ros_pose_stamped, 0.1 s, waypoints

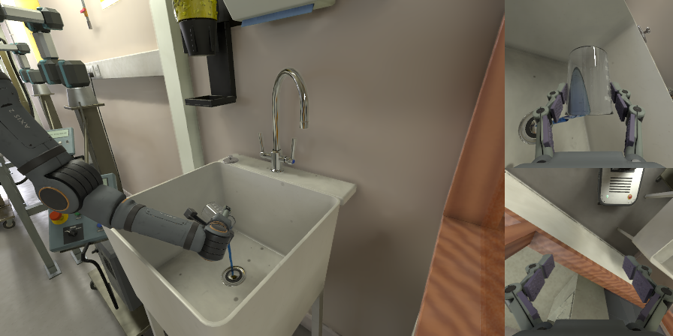R 308 -303 1218, 0 0 -100, 0 100 0, 106. L 422 474 773, -21 90 -38, 53 43 73, 69. Camera 631 -144 1227, -13 91 -40, 99 12 -6
right_pose: {position: {x: 0.3078, y: -0.3030, z: 1.2185}, orientation: {x: 0.000, y: -1.000, z: 0.000, w: 0.001}}
right_gripper: {position: 0.1059}
left_pose: {position: {x: 0.4222, y: 0.4739, z: 0.7730}, orientation: {x: -0.182, y: -0.812, z: -0.501, w: 0.239}}
left_gripper: {position: 0.0692}

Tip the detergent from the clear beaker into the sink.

right_pose: {position: {x: 0.3077, y: -0.3030, z: 1.2184}, orientation: {x: 0.000, y: -1.000, z: 0.000, w: 0.001}}
left_pose: {position: {x: 0.4292, y: 0.4710, z: 0.7828}, orientation: {x: -0.236, y: -0.758, z: -0.529, w: 0.300}}
left_gripper: {position: 0.0595}
